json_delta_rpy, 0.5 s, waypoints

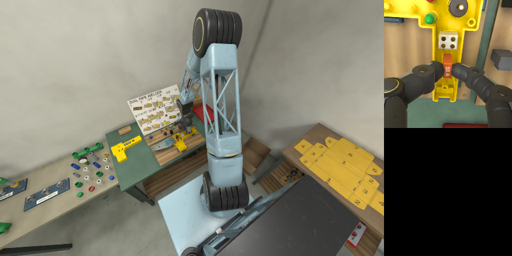R 582 -119 67, 1 0 -100, 100 5 1, 7, tips 0 -17 175, 30 104 173, 0 13 178, -30 107 171. Base. Camera 6 165 876, 55 -32 -77, -51 -86 0

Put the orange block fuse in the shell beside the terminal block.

{"arm": {"position": {"x": -1.7, "y": 1.0, "z": -18.0}, "rotation": {"roll": 0.5, "pitch": -0.6, "yaw": -0.5}, "grip": 0.00, "thumb": {"thumb_x": 0.0, "thumb_y": 8.2, "thumb_z": -3.3}, "index": {"index_x": 0.0, "index_y": 5.5, "index_z": -3.5}, "middle": {"middle_x": 0.0, "middle_y": -13.8, "middle_z": -5.5}}, "base": {"forward": 0.1, "left": 0.0, "turn_left": 0.0}}
